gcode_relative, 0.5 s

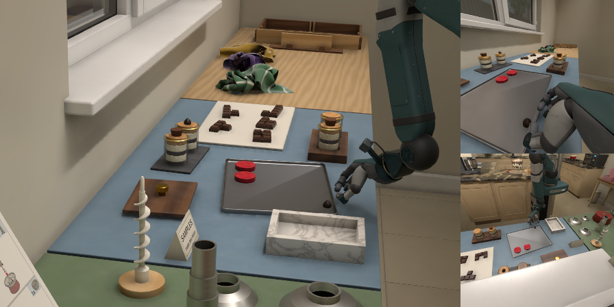R 315 -306 809, 63 -6 -78, -9 -100 0, 16, tips 17 25 106, 17 69 108, 6 43 74. Camera 643 1232 1439, -6 -94 -33, -100 5 4

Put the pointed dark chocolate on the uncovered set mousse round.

G91 G1 X23.3 Y-3.1 Z-23.8 A-0.1 B0.0 C2.6 S11.1
M100 (thumb) 1.2 4.7 0.8
M100 (index) 1.2 -5.3 0.4
